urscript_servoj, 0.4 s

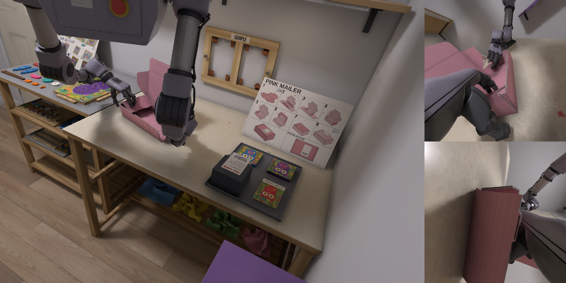R joints -37 -4 84 -67 32 -23, 279 -146 39, 84 -15 -52, 19 98 3, 0, tips 11 39 123, 21 50 125, 5 51 125, -12 43 56, -28 40 51. L joints 13 8 56 -124 94 58, 383 111 57, -6 -28 -96, 32 90 -28, 75, tips 16 -2 123, 24 -90 126, 5 -94 125, -11 -40 66, -27 -38 59. Torso joints 692. Base. Camera -766 -271 676, 82 -6 -56, 1 -99 12
servoj([-0.6420, -0.0739, 1.4667, -1.1660, 0.5512, -0.4068]) # right
rq_move(255) # right
set_thumb([0.011, 0.039, 0.123]) # right
set_index([0.021, 0.050, 0.125]) # right
set_middle([0.005, 0.051, 0.125]) # right
set_ring([-0.012, 0.043, 0.056]) # right
set_little([-0.028, 0.040, 0.051]) # right
servoj([0.2251, 0.1331, 0.9799, -2.1621, 1.6414, 1.0083]) # left
rq_move(55) # left
set_thumb([0.016, -0.002, 0.123]) # left
set_index([0.024, -0.090, 0.126]) # left
set_middle([0.005, -0.094, 0.125]) # left
set_ring([-0.011, -0.040, 0.066]) # left
set_little([-0.027, -0.038, 0.059]) # left
set_torso([0.692])
set_base([0.000, 0.000, 0.0000])

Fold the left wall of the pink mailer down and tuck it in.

servoj([-0.6371, -0.0747, 1.4548, -1.1657, 0.5477, -0.4082]) # right
set_thumb([0.020, 0.073, 0.106]) # right
set_index([0.019, 0.030, 0.116]) # right
set_middle([0.005, 0.036, 0.117]) # right
servoj([0.3562, 0.0968, 0.8278, -2.3142, 1.7511, 0.8130]) # left
rq_move(62) # left
set_thumb([0.016, -0.001, 0.123]) # left
set_index([0.024, -0.085, 0.124]) # left
set_middle([0.005, -0.093, 0.125]) # left
set_ring([-0.011, -0.041, 0.066]) # left
set_little([-0.027, -0.038, 0.060]) # left
set_base([0.000, 0.000, 0.0002])
